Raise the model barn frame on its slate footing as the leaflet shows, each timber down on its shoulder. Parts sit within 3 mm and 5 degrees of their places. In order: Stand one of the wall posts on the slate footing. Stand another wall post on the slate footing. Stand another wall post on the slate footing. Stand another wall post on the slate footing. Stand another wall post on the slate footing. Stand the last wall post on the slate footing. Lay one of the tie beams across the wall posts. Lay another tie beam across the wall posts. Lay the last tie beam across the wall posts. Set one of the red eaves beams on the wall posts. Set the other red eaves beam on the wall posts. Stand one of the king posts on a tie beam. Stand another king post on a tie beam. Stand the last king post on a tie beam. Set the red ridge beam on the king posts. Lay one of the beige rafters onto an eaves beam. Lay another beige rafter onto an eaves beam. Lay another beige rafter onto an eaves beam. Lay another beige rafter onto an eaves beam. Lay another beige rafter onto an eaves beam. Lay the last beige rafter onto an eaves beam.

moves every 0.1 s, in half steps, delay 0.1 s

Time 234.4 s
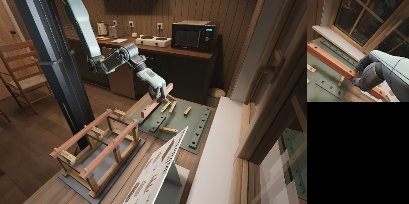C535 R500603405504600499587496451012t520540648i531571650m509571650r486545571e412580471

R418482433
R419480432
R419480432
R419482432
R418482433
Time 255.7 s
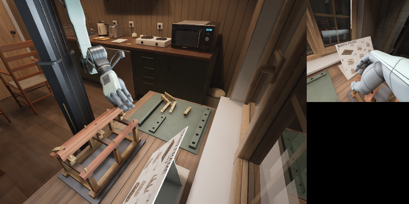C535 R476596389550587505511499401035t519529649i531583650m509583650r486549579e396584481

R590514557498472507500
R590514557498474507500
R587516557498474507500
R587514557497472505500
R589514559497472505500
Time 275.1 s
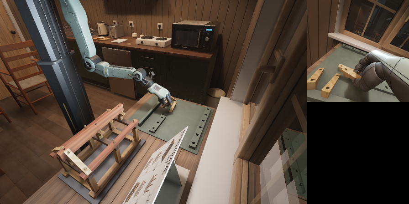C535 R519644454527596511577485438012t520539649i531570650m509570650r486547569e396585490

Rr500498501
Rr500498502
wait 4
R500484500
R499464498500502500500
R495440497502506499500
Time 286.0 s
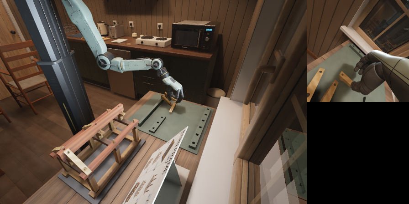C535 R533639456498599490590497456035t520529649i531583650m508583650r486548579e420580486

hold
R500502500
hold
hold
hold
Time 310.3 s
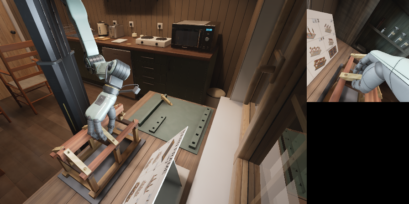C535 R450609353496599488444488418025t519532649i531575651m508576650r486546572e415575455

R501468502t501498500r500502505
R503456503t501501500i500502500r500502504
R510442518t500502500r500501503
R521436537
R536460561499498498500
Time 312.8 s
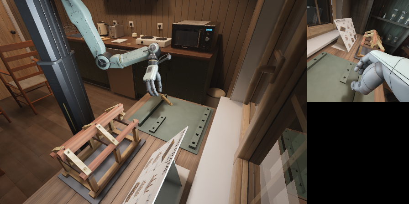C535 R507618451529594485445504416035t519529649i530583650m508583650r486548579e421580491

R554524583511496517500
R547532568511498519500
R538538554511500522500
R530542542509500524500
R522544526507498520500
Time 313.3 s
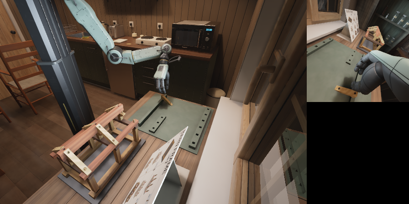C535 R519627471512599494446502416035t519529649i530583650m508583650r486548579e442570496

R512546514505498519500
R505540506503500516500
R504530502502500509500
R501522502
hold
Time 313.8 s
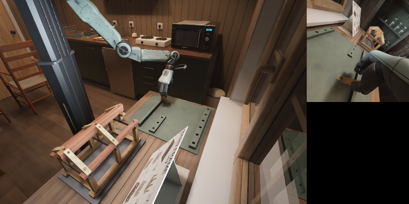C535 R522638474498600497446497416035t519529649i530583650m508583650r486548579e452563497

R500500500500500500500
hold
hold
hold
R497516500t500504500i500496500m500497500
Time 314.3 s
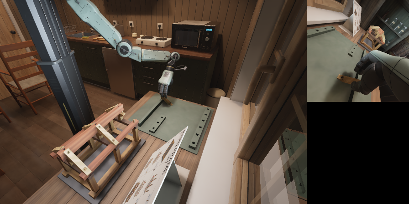C535 R522639474498600497446497416035t519529649i530583650m508583650r486548579e452563497

R497534500502498499500t500505500i500495500m500495500
R500542500t500505500i500494500m500495500
R500540500t500504500i500494500m500495500
R500532500t500504500i500494500m500495500
R500520500t500504500i500494500m500495500
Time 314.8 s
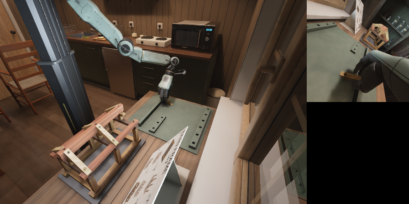C535 R521648474498600498447497415021t520536649i531575650m508577650r486548579e454561497

R500508500t500504500i500494500m500495500
Rt500502500i500494500m500495500
Rt500504499i500497499m500499499
Rt501513496i499494497m500496497r500501498
Rt502522493i498491496m499492496r500500496
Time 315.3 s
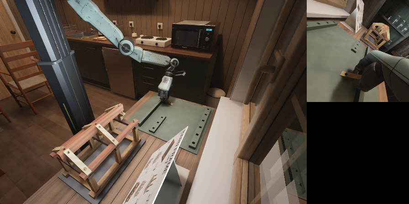C535 R521650474499600498447497415014t519538649i531570650m508572649r486548579e455560497

Rt503523492i498489496m499490496
R500492500r500500497
R500482500i498488496r500500497
R500472500m500490496r500500497
R500468500r500501497
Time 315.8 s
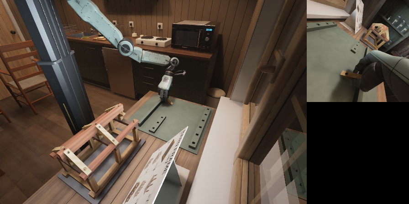C535 R521646474499600498447498415013t519540648i531570650m508572649r486548573e453562497

R500470500r500501497
R500476500
R500486500r500501497
hold
hold
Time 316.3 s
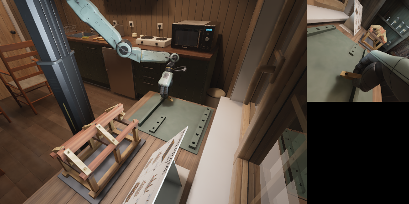C535 R521641474499600498447498415012t520540648i531570650m509572649r486550569e451564497

Rr500497500
hold
hold
Rr500498502
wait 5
R497490497498500494500
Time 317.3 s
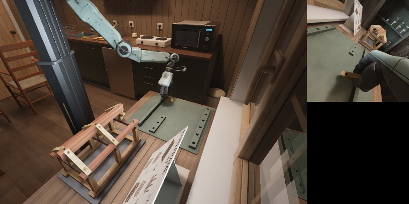C535 R521641474499600498447497415012t520540648i531570650m509572649r486546571e451564497

R494478492498500488500
R482468476498500488500
R475460461498500488500
R466458447497500490500
R458456431495500491500
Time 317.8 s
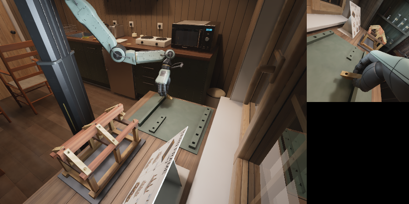C535 R516632466509599496447501415012t520540648i531570650m509572649r486546571e438573494

R451454421496500495500
R449456415496500498500
R448458413494500500500
R448460413494500502500
R451462413495500504500
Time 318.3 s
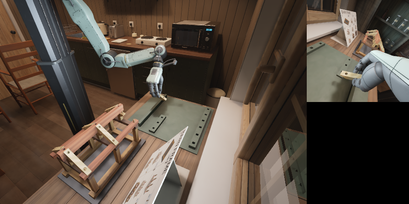C535 R503620443512599493448500415012t520540648i531570650m509572649r486546571e424579487

R449464412497500505500
R449464412497500505500
R449464415498500507500
R451462413498500507500
R451462413498500507500
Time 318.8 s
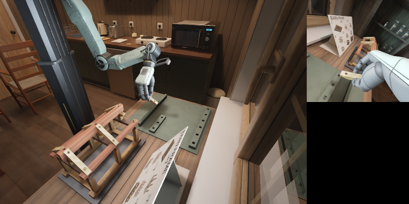C535 R488610419507599492448496415012t520540648i531570650m509572649r486546571e420580480

R451462413501500507500
R451464411501500507500
R450466409501500507500
R449468412501500507500
R453478417502500506500
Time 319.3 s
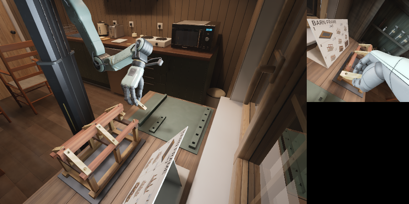C535 R474600394501600494449495414012t520540648i531570650m509572649r486546571e420578471

R459500430502500506500
R472516451
R488526479
R497522497
R500512503
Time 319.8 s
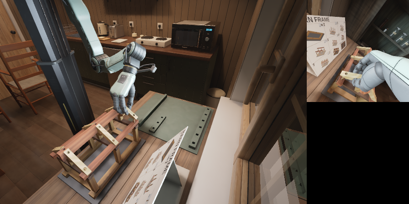C535 R467603383498600496449495414012t520540648i531570650m509572649r486546571e419577466

R501502502
hold
hold
hold
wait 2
R500502500
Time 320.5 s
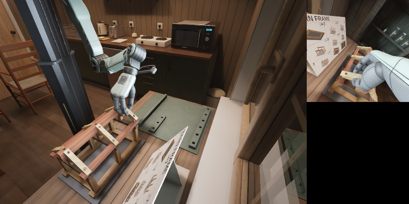C535 R467604383498600495449495414012t520540648i531570650m509572649r486546571e419578467

R498506501503504500500
R497510503503506500500
R498510501
R498512501
R500510500
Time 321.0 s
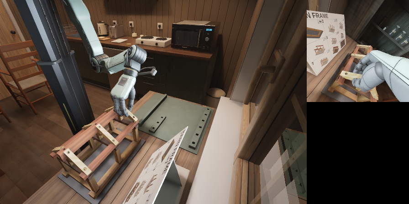C535 R467606384498600496447496416012t520540648i531570650m509572649r486546571e419578467

R500510500
R500512500
R501512502
R501510502
R500510500
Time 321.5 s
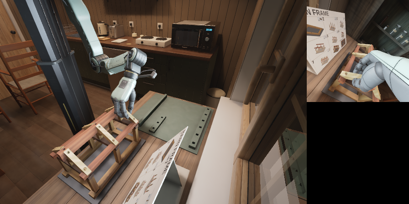C535 R467609384498600496447496416012t520540648i531570650m509572649r486546571e418578467

R500512500
R500508500
R500500500
hold
hold
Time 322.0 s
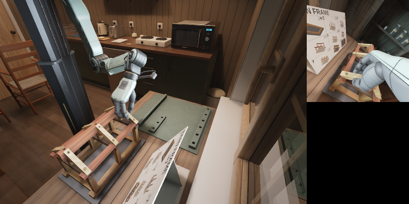C535 R467610384498600496447496415012t519540648i531570650m509572649r486546571e418578467

hold
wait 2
R500500500t502514496i499492498m499493498
R500498500t500503499i500498499m500498499
Rt500499500i500501500m500501500
hold
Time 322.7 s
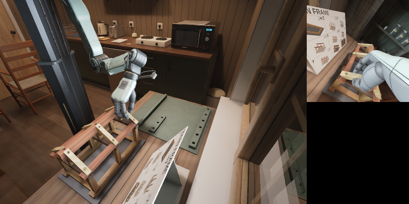C535 R467610384498600496447496415014t519538648i531571650m509572650r486546571e418578467

Rt500500499i500501500m500501500
Rt500499500i500501500m500501500
Rt500497500i500504500m500504500
R500498500t500492500i499509499m500507499r500501503
R500492500t500490500i499511500m500510500r500501505
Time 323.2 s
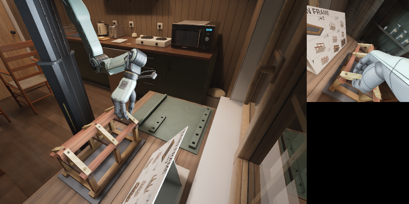C535 R467610384498600496447496415021t519535648i531574650m509576650r486546571e418578467

R500482500t500489500i500512500m500511500r500501506
R505468496t500489500i500511500m500511500r500502505
R511456488t500489500i500511500m499511500r500502504
R524440472i500508500
R532432460
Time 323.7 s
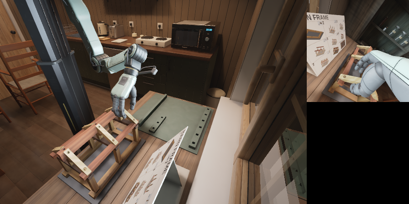C535 R469601382498600496447496415055t519519648i531593650m508593650r486548579e423575463

R535436458
R532450463
R521476475
R508500488
R503508497
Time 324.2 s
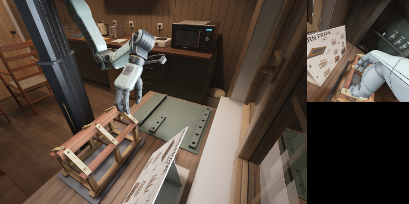C535 R476589373497600497447496416060t519516648i531595650m508595650r486549580e431568455

hold
R500500500
hold
hold
hold
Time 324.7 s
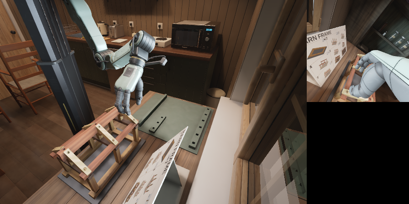C535 R477590372498600496447496415060t519516648i531595650m508595650r486549580e431568455

hold
hold
hold
hold
hold
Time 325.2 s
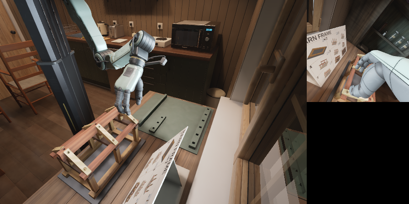C535 R477590372498600496447496415060t519516648i531595650m508595650r486549580e431568455

done
